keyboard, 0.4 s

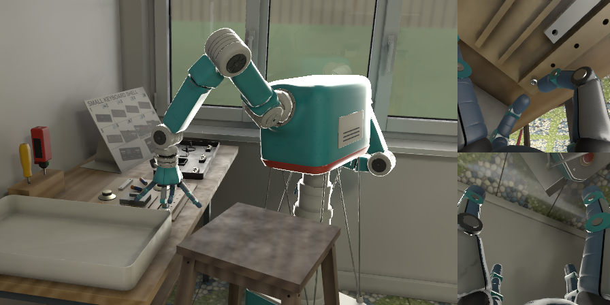R 385 738 1826, 0 100 -3, -84 2 54, 126, tips 0 -73 123, 72 0 123, 0 72 123, -72 0 123. L -163 522 1187, 0 100 0, 15 0 99, 17, tips 0 15 111, 96 0 109, 0 -15 111, -93 0 111. Base. Camera 1291, 1 29 96, 100 -3 0

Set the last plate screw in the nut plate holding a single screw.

L> f17 x1
